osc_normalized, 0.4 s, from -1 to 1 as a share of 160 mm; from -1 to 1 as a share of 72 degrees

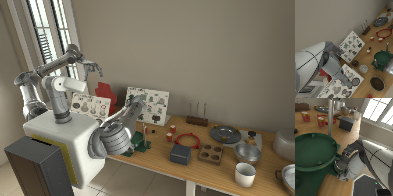R 522 28 39, 32 1 -95, 1 -100 -1, 69, tips 12 8 134, 26 93 135, 7 93 135, -11 44 68. L 600 293 533, 0 0 -100, -94 34 0, 104, tips 9 10 133, 26 -112 135, 6 -113 135, -11 -44 71. Base. Camera -455 -686 995, 80 43 -43, 44 -89 -6

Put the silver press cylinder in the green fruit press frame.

[0.000, -0.002, 0.187, 0.000, 0.000, 0.000, -0.33, 0.000, 0.000, 0.000, 0.000, 0.000, 0.000, 0.000, 0.000, 0.000, 0.000, -0.002, 0.007, -0.008, -0.027, -0.264, 0.011, 0.026, 0.000, -0.67, 0.014, -0.075, 0.006, -0.001, 0.066, 0.007, 0.000, 0.064, 0.000, 0.000, 0.000, 0.000, 0.000, 0.000, 0.000]
